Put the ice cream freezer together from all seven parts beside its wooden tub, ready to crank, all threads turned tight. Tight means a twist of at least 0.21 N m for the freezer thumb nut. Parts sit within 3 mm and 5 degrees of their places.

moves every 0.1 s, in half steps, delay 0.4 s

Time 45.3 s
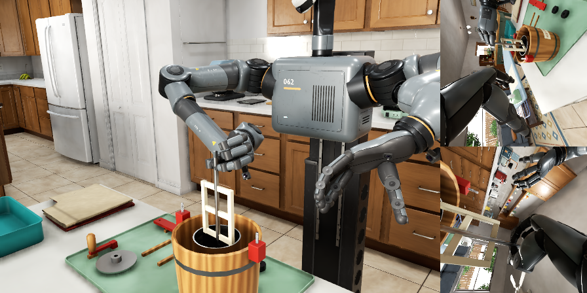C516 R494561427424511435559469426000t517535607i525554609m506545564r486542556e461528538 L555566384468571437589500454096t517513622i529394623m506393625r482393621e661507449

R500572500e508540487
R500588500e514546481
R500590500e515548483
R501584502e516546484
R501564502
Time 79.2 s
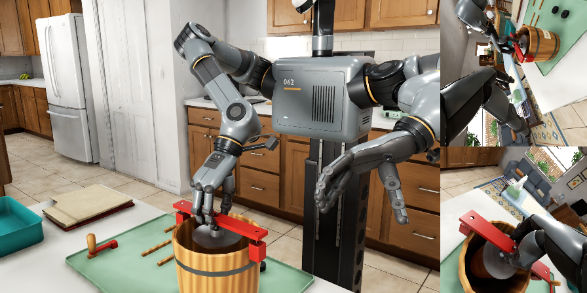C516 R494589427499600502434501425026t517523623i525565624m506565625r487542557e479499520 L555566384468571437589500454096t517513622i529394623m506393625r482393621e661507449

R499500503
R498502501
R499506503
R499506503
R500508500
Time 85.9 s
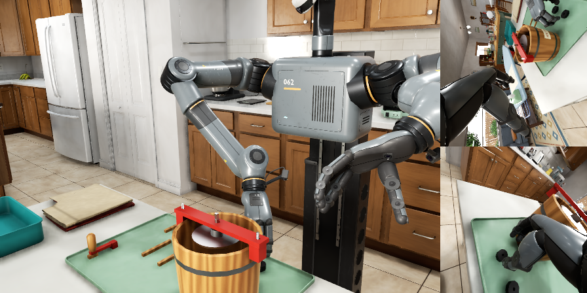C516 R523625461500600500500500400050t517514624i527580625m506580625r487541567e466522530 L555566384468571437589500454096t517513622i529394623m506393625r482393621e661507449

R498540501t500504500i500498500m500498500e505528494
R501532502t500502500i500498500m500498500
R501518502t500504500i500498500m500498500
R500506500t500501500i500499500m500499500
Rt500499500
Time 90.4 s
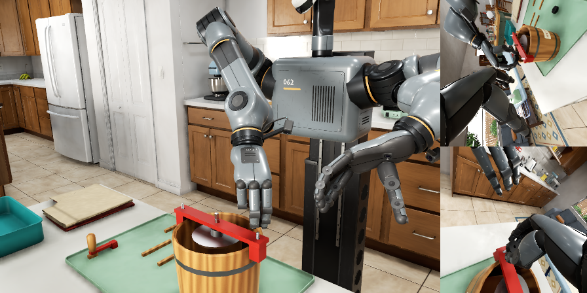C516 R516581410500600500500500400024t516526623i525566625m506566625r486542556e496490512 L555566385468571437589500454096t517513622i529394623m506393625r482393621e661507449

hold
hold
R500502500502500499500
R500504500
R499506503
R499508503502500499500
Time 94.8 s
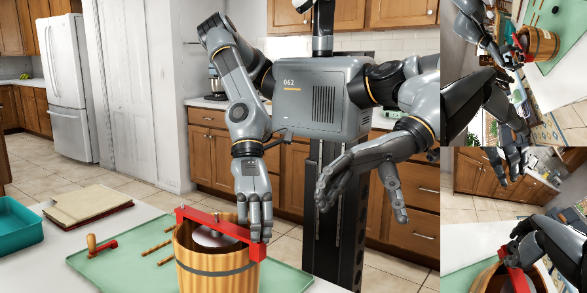C516 R516587410501600501500501400042t517518624i526576625m506576625r487540566e496493510 L555566384468571437589500454096t517513622i529394623m506393625r482393621e661508449

R484468622500482500500e442458600
R484482622500480500500e436480605
R484498622502480499500
R488530610502478499500
R491568593502478499500
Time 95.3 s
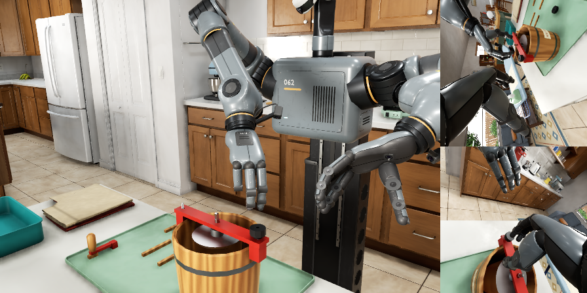C516 R513575427500600501508501400049t516514624i526579625m506580625r487540566e489481525 L555566384468571437589500454096t517513622i529394623m506393625r482393621e661508449

R491598572502480499500
R492614552502480499500
R495620542500482500500
R496618539500482500500
R496614539500484500500
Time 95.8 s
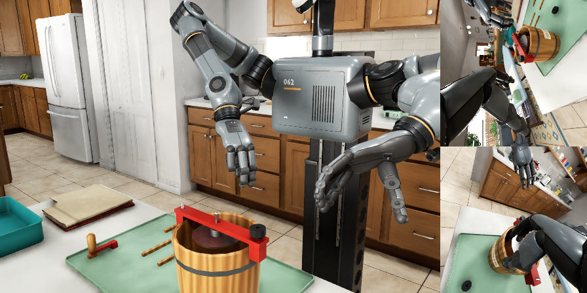C516 R510579457500600500527500404050t516514624i527580625m506580625r487540566e471483550 L555566385468571437589500454096t517513622i529394623m506393625r482393621e661507449

R497610538500484500500
R497590531500486500500
R497562521500492500500
R500532510500496500500
hold
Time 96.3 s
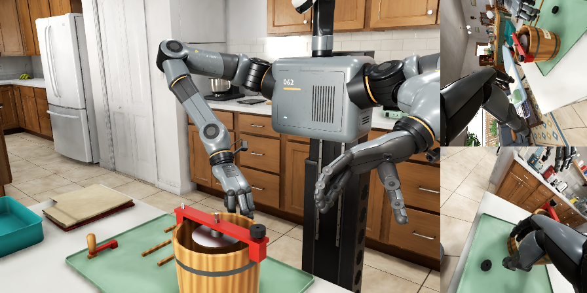C516 R508611470500600500543500410050t516514624i527580625m506580625r487540566e458512553 L555566384468571437589500454096t517513622i529394623m506393625r482393621e661507449

R501500502
hold
hold
R499516503
R498538504
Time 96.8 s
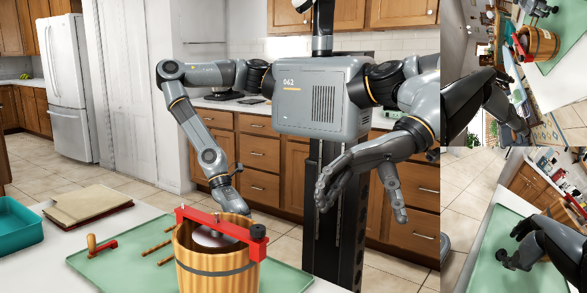C516 R507626474500600500550500413050t516514624i527580625m506580625r487540566e456524555 L555566384468571437589500454096t517513622i529394623m506393625r482393621e661507449

R498548504
R498546504t500502500i500498500m500499500
R497542502t500503500
R500536500t501507499i500496499m500497499r500500499
R500522500t500501500i500499500m500497500r500500501
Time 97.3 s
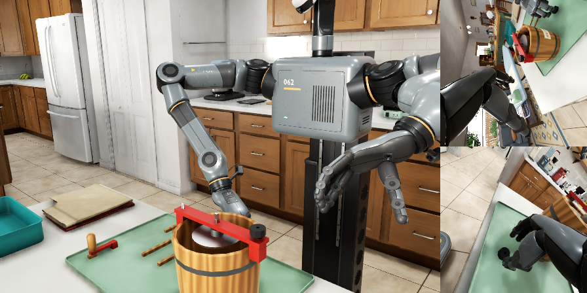C516 R507630475500600500550500413050t516514624i527580625m506580625r487540566e456528555 L555566384468571437589500454096t517513622i529394623m506393625r482393621e661507449

Rm500498500
R500500500r500500501
Rt500501500i500498500m500499500
Rt500505500i499494500m500495500
hold
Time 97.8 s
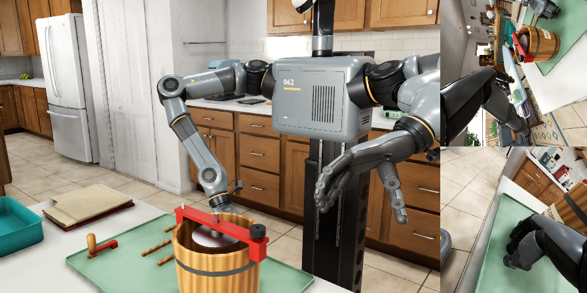C516 R507640476500600500550500413043t517518623i526576625m506578624r487540566e457538555 L555566384468571437589500454096t517513622i529394623m506393625r482393621e661507449

Rt500505500i499494500m500495500
Rt500504500i499493499m500495500
Rt500504500i499493499m500495500
Rt500504500i499494500m500495500
Rt500505500i500496500m500495500
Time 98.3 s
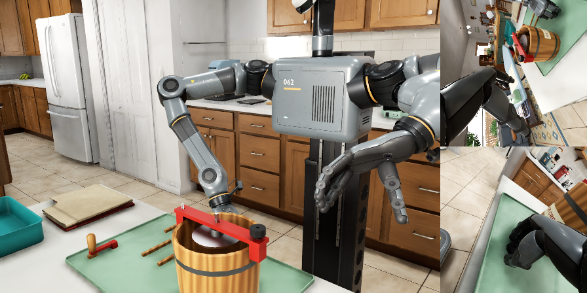C516 R507640475500600500550500413036t517520624i526573625m506573624r487540567e457538556 L555566384468571437589500454096t517513622i529394623m506393625r482393621e661507449

Rt500502500i500500499m500499500
Rt501509498i500498499m500498499r500500498
Rt501515496i500495498m500495497r500500497
Rt501516495i499493498m500493497r500500497
Rt501515496i499491498m500491497r500500497
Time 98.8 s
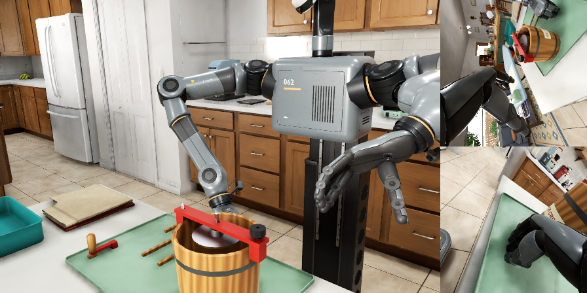C516 R507640475500600500550500413026t517524624i525565625m506567625r487540567e457538556 L555566384468571437589500454096t517513622i529394623m506393625r482393621e661507449

Rr500500497
Rr500500497
Rr500500497
hold
Rr500501497
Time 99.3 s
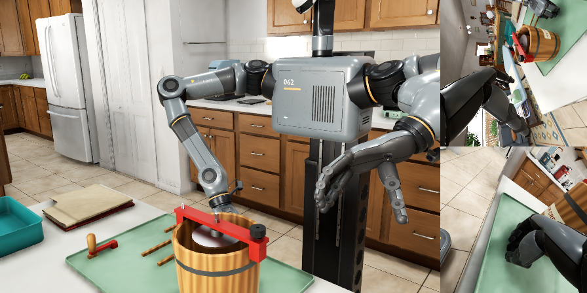C516 R507640476500600500550500413023t517527623i525565624m506567624r487540564e457538556 L555566384468571437589500454096t517513622i529394623m506393625r482393621e661507449

hold
Lr501513502
Rt502515496r500501499 Lr504545493
Lr505560469
Lr503547451
Lr501521456
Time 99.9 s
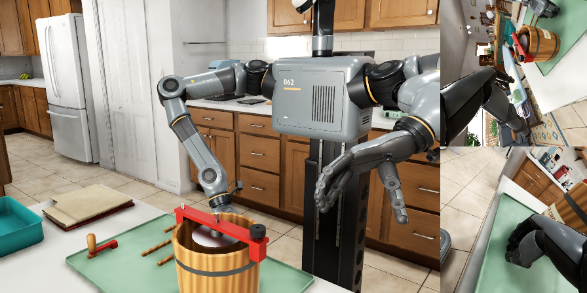C516 R507640476500600500550500413023t517527623i525564624m506567624r487541558e457538556 L555566384468571437589500454096t517513622i529394623m506393625r482393621e661507449

Lr500505476
hold
Lt500499500i500501500m500501500r500500497
R500486500 L495502503504490502500t500494502i499506501m500507500
R499466498500498500500 L484502509508478504500t500488502i499511501m500512500r500500499
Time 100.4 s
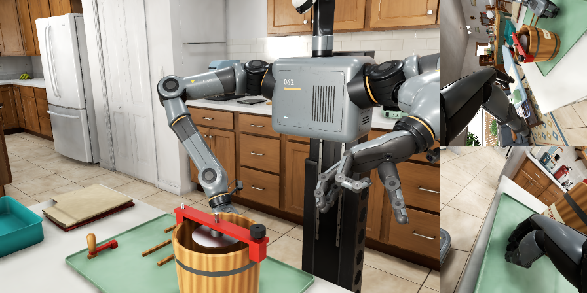C516 R507640476500600500550500413023t517527623i525564624m506567624r487542557e457538556 L555566384468571437589500454096t517513622i529394623m506393625r487459576e661507449

R499456498500496500500 L479502515512472507500t500486501i499514501m500512500
R496452498500492500500 L475502517513470508500t500489500i499512500m500512500
R493446493500484500500 L474502518514468510500t500491499i499511500m500512500
R490444490500478500500 L474502518514466510500t500489500i499511500m500512500
R489442488500476500500 L474502515514464510500t500497500i500501500m500503500
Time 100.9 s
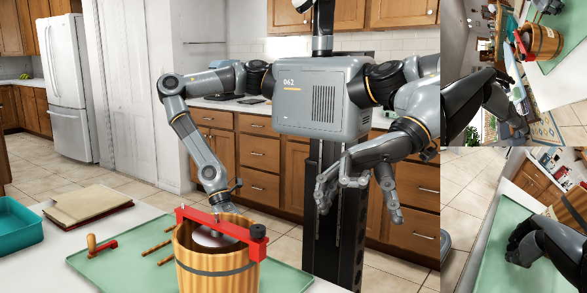C516 R507637475500600500551500414023t517527623i525564624m506567624r487542557e456535555 L553566385472572437592502462090t517507624i528401625m506400625r487460567e661508449

R487436487500472500500 L471502515515460511500t500490500i500503500m500502500r500500499
R481410484500460500500e554378448 L460502523522446514500t500498500i500503500m500503500r500500499
R474384476500450500500e562384460 L448504531527432518500t500496500m500505500r500500501e448564449
R467380474503444501500e552416477 L443504534530426518500i500501500m500501500r500500501
R460386467503442501500e529462485 L445506533530426518500t500487499i500505500m500505499r500500499
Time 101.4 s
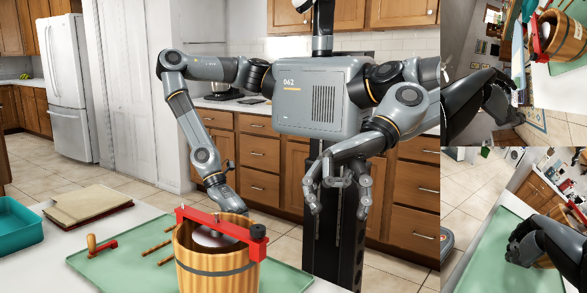C516 R505622474500600499563499423023t517527623i525564624m506567624r487542557e459513549 L547567390485579440599513493056t517490624i527418625m506417625r487460567e659513445

R440406451503440501500e506510474 L444504531529426517500t500499500i500502500m500502500r500500499
R422430439503440501500e494550453 L445506533530426516500t500495499i500504499m500505499
R417458436503446501500e500570432 L448508531529430514500t500504500i500499499m500500501r500500501
R419476434502454499500 L452508528526436514500t500503500i500499500m500499500e395522485
R438488445502464499500 L454506529526436516500e403516493
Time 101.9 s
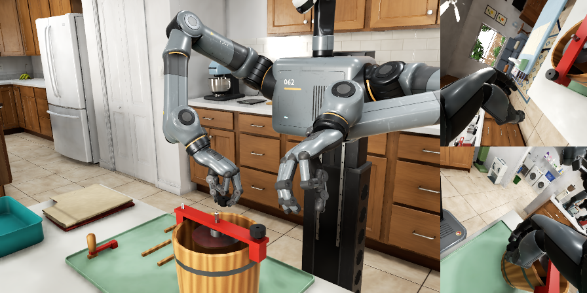C516 R499596468500600498589499455023t517527623i525564624m506567624r487542557e471489541 L536569397502590456584522549049t517486624i527420625m506420625r487460567e643528432

R461496461501474502500e516570445 L455506531527432515500m500499500e403524501
R479504480499486503500 L466516525522446511500e427524506
L480524516512470507500
L493520507505488504500
L499510503501496502500
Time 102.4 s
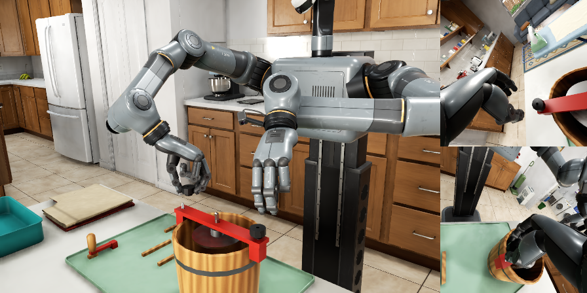C516 R477581450501600500600499506023t517527623i525564624m506567624r487542557e474505524 L520571406505599488524510596045t517484623i526422625m506422624r487460567e614538426

hold
hold
hold
hold
hold
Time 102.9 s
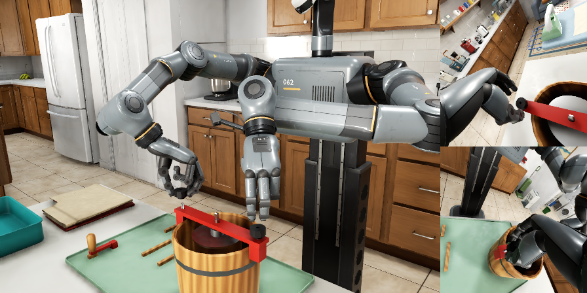C516 R474581448500600500599500512023t517527623i525564624m506567624r487542557e475511520 L515576411500600500496500600045t517484623i526422625m506422625r487460567e603543427

hold
R499502503
R499506506
R499508506503500501500e493514505
R499508503
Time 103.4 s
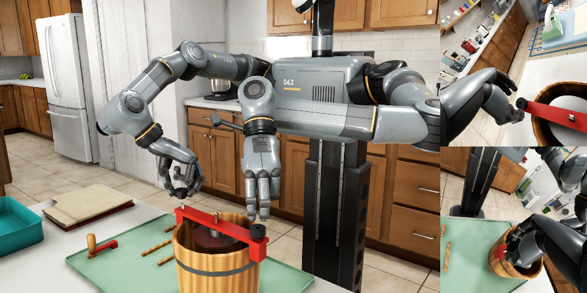C516 R474581448500600500599500512023t517527623i525564624m506567624r487542557e475511520 L515576410500600500496500600045t517484623i526422625m506422625r487460567e603543427

R499510503
R501510502e493514505
R500508500
R500506500
R500506500
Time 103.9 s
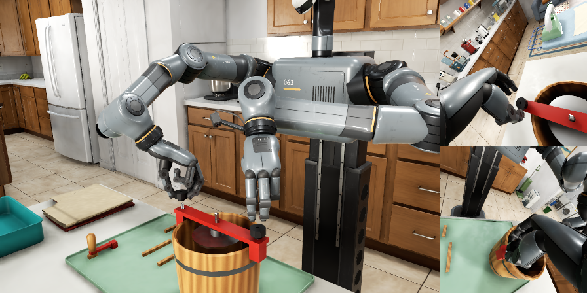C516 R474583448500600501599500512023t517527623i525564624m506567624r487542557e474513521 L515576410500600500496500600045t517484623i526422625m506422625r487460567e603543427

R500504500
R500504500
R500508500
R500510500
R498512501
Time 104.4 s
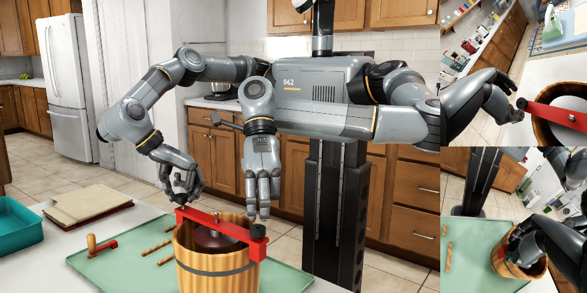C516 R474585449500600501599500512023t517527623i525564624m506567624r487542557e473516521 L515576410500600500496500600045t517484623i526422625m506422625r487460567e603543427

R498512501
R500510500
R500498500
R498498501
hold
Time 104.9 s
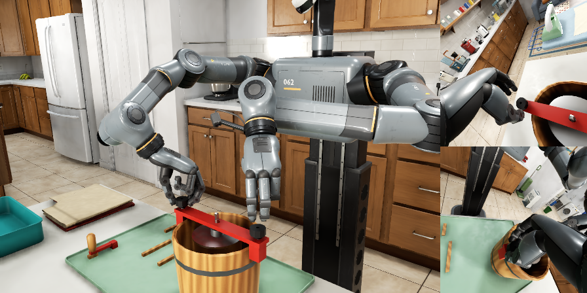C516 R474587449500600501599500512023t517527623i525564624m506567624r487542557e473517521 L515576410500600500496500600045t517484623i526422625m506422625r487460567e603543427

hold
hold
Rt500514497r500501499
L499510498t500496500i500504500m500505500
R499500498t500512497i500494498m500493497 L501532494i500502500m500502500
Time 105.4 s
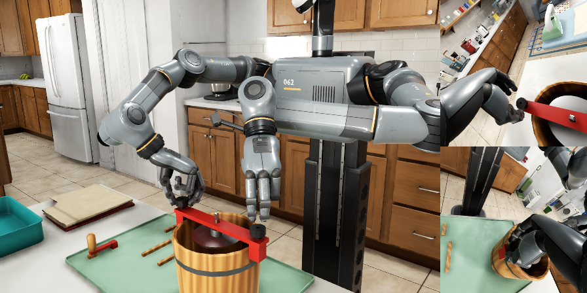C516 R474587449500600501599500512023t517527623i525564624m506567624r487542557e473517521 L515576410500600500496500600045t517484623i526422625m506422625r487460567e603543427

Rt501511498m500494498 L503546493t500499500
R498498497497500499500t501509498i500495499 L502546496t500495500i500505500m500505500
R499498496 L501534497t500490500i499510500m500511500
R499498496t500508498 L500518500t500496500i500502500m500502500r500500499
Lt500501500i500501500m500501500r500500499
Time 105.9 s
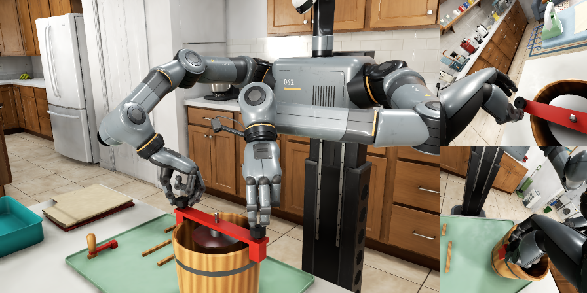C516 R474587449500600501599500512023t516527624i525564624m506567624r486543556e473517521 L515580410500600500496500600040t517481623i526425625m506425625r487460567e604544427

Rt500507498m500494498 Lt500497500i500501500r500500501
Ri500495498 Lt500496500i500501500r500500501
hold
Rt500509498i500494498 Lt500498499i500503499m500502499r500500499
Rt500511498m500493498 Lt501493498i500506499m500505498r500500497
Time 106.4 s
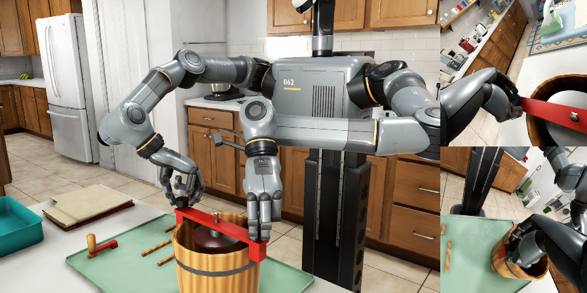C516 R474587448500600500599500512024t517526624i525565625m506567625r486543556e473517521 L515586409500600500497500600031t517477624i526430625m506429625r487460566e605547428

R499498496t500512497i500493498m500492497 Lt501488497i499508499m500507498
Ri500492498 Lt501488497i499507498m500507498r500500497
Re493518505 Lt501488497i499507498m500507498r500500497
Re488534508 Lt501488497r500500497
Re488540511 Lr500500497
Re491536508 Lr500500497
Re495534503
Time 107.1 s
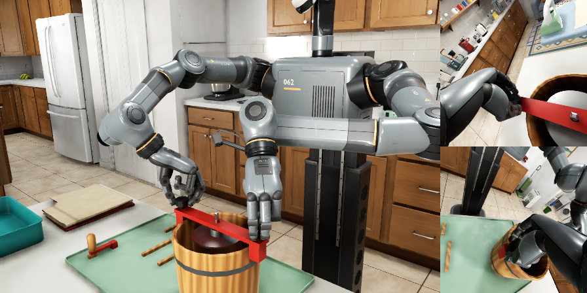C516 R474587448500600500599500512023t517527623i525565624m506567624r486543556e473517521 L515586409500600500497500600024t517472623i525432625m506431624r487460564e605547428

Re498534501 Lr500499497
Re501536504
Re502534503
Re504534499 Lr500499499
Re506532498
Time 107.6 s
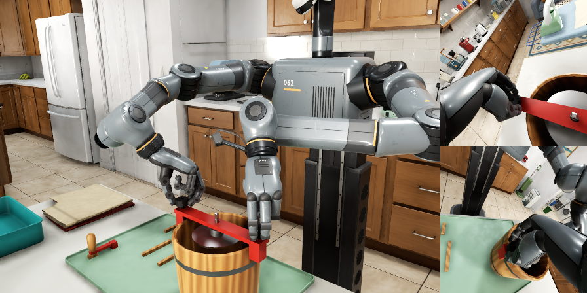C516 R474587448500600500599500513023t517527623i525565624m506567624r486543556e470527523 L515586409500600500497500600024t517472623i525432624m506431624r487460559e605548428

Re508530497
R501500497e508530497
Re509530496
Re512530492
Re513526494
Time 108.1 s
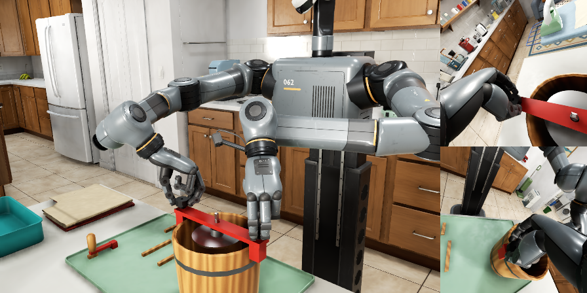C516 R474587448500600500599500513023t517527623i525565624m506567624r486543556e470536524 L515586409500600500496500600024t517472623i525432624m506431624r487458557e605547428

Re513524494
R501500497500502500500e513524494 L500500500500502500500
R501500497500536500500e494540526 L499500498500536500500
R501500497500582500500 L499500498501582502500
R499500498500610500500 L502500499501608502500e596470495
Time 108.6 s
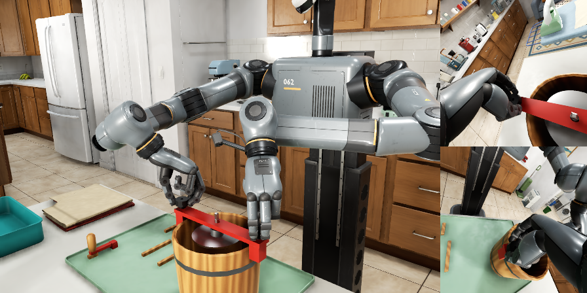C516 R474587448500600500599500512023t517526623i525564624m506567624r486543556e473544523 L515586409500600500497500600024t517472623i525432624m506431624r487458557e605547428

R496500498499616498500 L502500499499616503500
R496500498499612498500e481548593 L501500497499612503500
R494500499499604498500e492540576 L499498498501604502500e543458502
R494500499499590498500 L499498498501588502500
R493498500497566499500 L498498497499562503500
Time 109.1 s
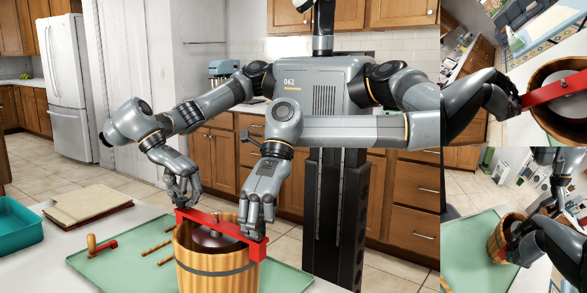C516 R475587448499600501588501452023t517526623i525564624m506567624r486543556e469556535 L516587410501600500556499583024t517473623i525433624m506432624r487458557e617543427

R492498503498546501500e502510521 L496498498499544503500
R492498503500538500500e505514511 L497498499501536502500
R492500503500536500500e509518506 L497498499500534500500
R496498501498534501500e543558485 L497498499500536500500
R494498502500536500500e588596462 L497498499500536500500
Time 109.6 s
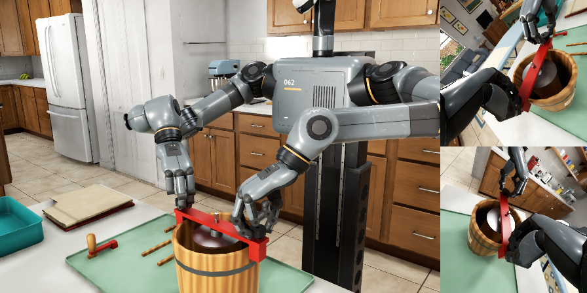C516 R475587447500600500527500404023t516527623i525565624m506568624r486543556e466565553 L516587409500600500598500517024t518473623i525433624m506432624r487458557e628535427

R494500502500544500500e622606445 L497498499500542500500
R494500502501550502500e640586436 L497498499501550502500t499487497r500499500
R492502506503542501500e611552450 L497498499501556502500
R492502506503522501500e552518477 L496498501500556500500
Rt500510498 L497498502500542500500
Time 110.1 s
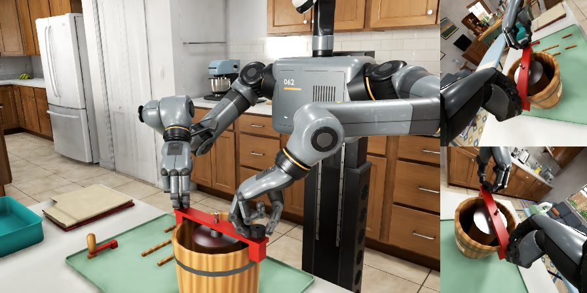C516 R475587447500600499493499400023t517527623i525565624m506568624r486543556e476578551 L516587409501600499599499483024t518473623i525433624m506432624r487458557e625535426

hold
hold
R493502507501494502500 L497498502500504500500
R493502507501456502500e445480523 L497498502500514500500
R491502508501418502500e421464523 L497498502500522500500
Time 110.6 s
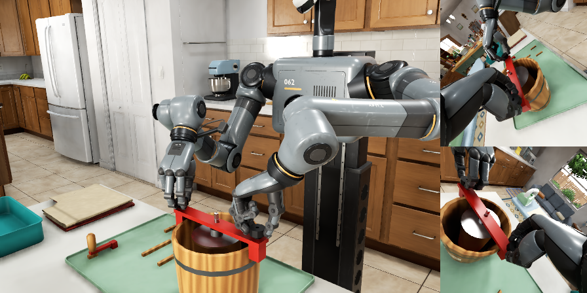C516 R475587447501600499469500405023t517527623i525565625m506568624r486543556e499590540 L516587409500600500582500442024t517472623i525433624m506432624r486457557e616538426

R490502510500402500500 L495500503500528500500
R488502508500396500500 L497500502500530500500
R490502507500396500500 L497500502500530500500
R490504507500398500500 L497500502500528500500
R490504507500398500500 L495500503502528499500
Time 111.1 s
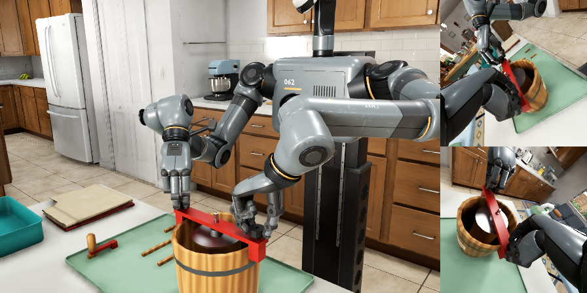C516 R475587447500600500510500400023t517527623i525565625m506568624r486543556e490587543 L516586409500600500574500433024t516472623i525433624m506432624r486457557e612538426

R490502507500412500500e462424463 L496500505502536499500
R491504504501490502500e472476512 L497502502500566500500e426490512
R491504504501574502500e494540558 L496502505498600501500
R492502506498610501500e508564572 L496502505499614498500t502487496
R491504504498614501500e518560565 L495504506499614498500e382464547
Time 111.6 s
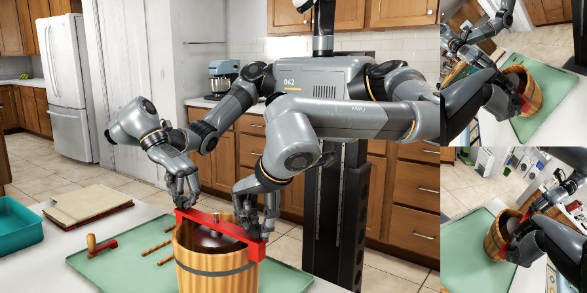C516 R475587448500600500587500451023t516527623i525564624m506568624r486543556e481572533 L516586409500600500552500415024t516473623i525433624m506432624r486457557e604539426

R489504505500602500500t502508498i500493498e524548546 L496504508499602498500e410444545
R489502505500590500500e521534531 L499502506499590498500e432442539
R491502504498580501500e518526519 L499500503499580498500e454456532
R492502503499572503500t500509498i499491498m500490497e556540490 L498500501499570498500e476472519
R492504506501560502500t499510498e598550462 L499500503499564498500
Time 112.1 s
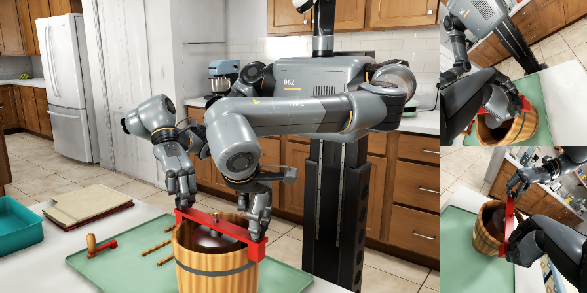C516 R475587448499600501535501406023t516528623i525565624m506569624r486543556e480578543 L516586408499600500462500407024t517474623i525434624m506433624r486457557e577534434

R491504508501534502500i499490497e575532471 L501502502500560500500
R491504508501512502500 L501502502500552500500
Rt499509498i500492498m500491497 L499500503499530498500
hold
Rt499508498
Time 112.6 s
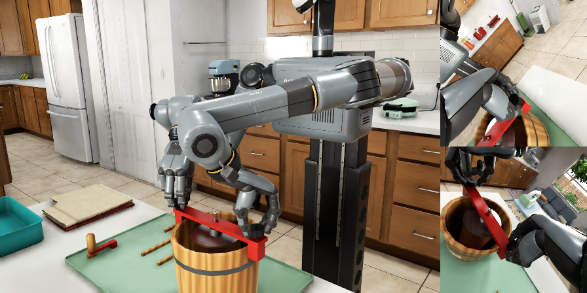C516 R475587448500600499471499404023t518528623i525566625m506568624r486543556e495589543 L515586409500600500412500453024t517474623i525434624m506433624r486457557e567523440

hold
Rt499505499i500495499m500494498 L501502502499500498500t501491498i500503499m500503499
R490504507t500501500i500499500m500499500 Lt500498500i500501500m500501500
R490504507503488501500t500499500i500501500m500501500e480492506 L501500502499486498500t500501500i500499500m500499500
R492504506503450501500t499498500i500501500m500501500e437474521 L501500502499440498500t500501500i500498500m500498500
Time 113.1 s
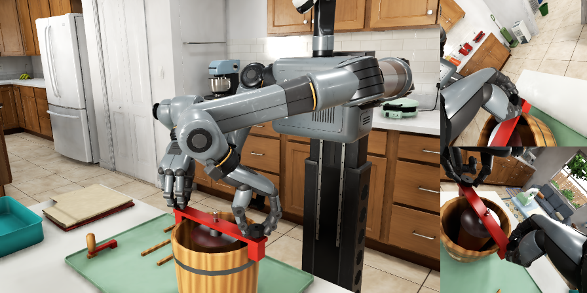C516 R475587448500600499469499405023t518528624i525566625m506568625r486543556e499591541 L515586409500600500404500471024t517474623i525434624m506433624r486457557e568522439

R493504505503416501500t499498500i500500499m500501500e426462519 L501502502499400498500t500501500i500497500m500498500
R493504505502402499500t500497500i500500499m500502500e446460496 L500502500499386498500t500501500i500497500m500497500
R498502501501398497500t500495500i500501499m500505500r500499502e463458477 L502500499500384500500t500503500i500497500m500497500e546492468
R503500501499398498500m500505500r500499505 L506498498500384500500
R503498501500398500500t499505500m500500499r500498510 L508496497500382500500t500501500e605470448
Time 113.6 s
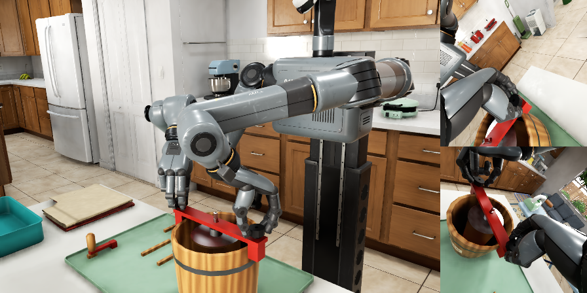C516 R474587448499600501484500401028t518526624i526570625m506570625r486543556e493588543 L515586409500600500412500453027t516476623i525433624m506432624r486457557e567523440

R500498500500400500500t500506499i500498500m500496499 L504496499498382501500t500501500m500499500r500501503e620464452
R502498499499402498500t500510498i500496500m500493499r500499502e464414452 L501498502499384503500i500499500r500502506
R500498500499400498500t500502500i500498500m500498500r500500502e463396453 L501500502501384502500r500502506e623466478
R496498501500416500500t499498500i500496500m500496500e480402453 L501498502501388502500r500501505
R497498502500454500500i500496500m500501500 L501498502498398501500i500499500m500499500r500501504
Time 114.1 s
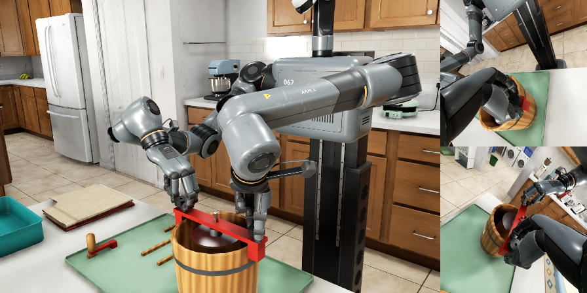C516 R473588449499600501578502437033t517525624i526573624m506574624r487541564e481575536 L516587409501600499514499401034t516479623i526429624m506428624r486457557e582520431

R498498504i500496500 L501498502497410502500
R498500504500502500500t500502500i500501500m500499500 L501498504498430501500e527442518
R497500502500510500500t500507499i500499500m500496500r500500498 L499498506499460503500
R497502499500514500500t501512498i500497499m500494499r500500497e490506514 L498502501498480501500
R499502498500514500500t501513497i500494499m500492498 L501502497498486501500r500500501
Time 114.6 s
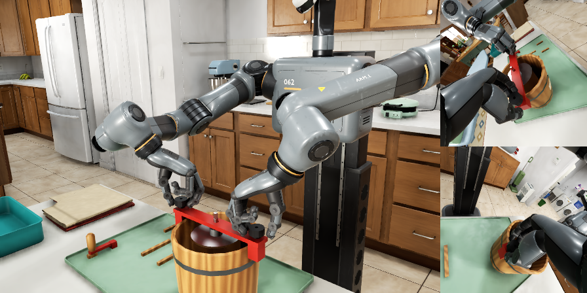C516 R473587448499600501600501501028t517525623i525568624m506570624r487541567e476553524 L516587408502600500592498462035t516479623i526427624m506427624r487460565e610509427

R499500498500514500500m500492497r500500497 L502500499500488500500
R499500498498514501500t501512497i500494499m500490497r500500497 L502500499500488500500
R499502498498514501500r500500497 L500502500500486500500
R499500498500516500500r500500497 L498500501500486500500e485470513
R497500499500516500500r500500497 L498500501499486498500
